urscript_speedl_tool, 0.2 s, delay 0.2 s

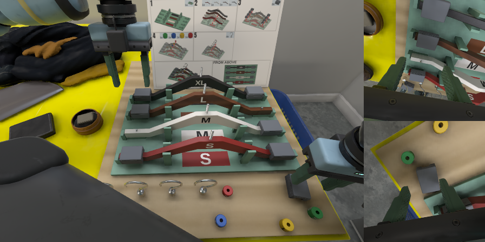R 275 348 109, 0 100 -1, -98 0 21, 51. L -121 250 317, 0 97 -26, 100 1 2, 62. Base. Head 26 52. Camera 412, 0 79 61, 100 0 0

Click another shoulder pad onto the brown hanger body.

speedl(in_tool([0.001, 0.030, 0.066, 0.01, 0.04, -0.05]), a=5) # right
rq_move(137) # right
speedl(in_tool([0.000, 0.000, 0.000, 0.00, 0.00, 0.00]), a=5) # left
rq_move(111) # left
set_base([0.000, 0.000, 0.00])
set_head([0.00, 0.00])
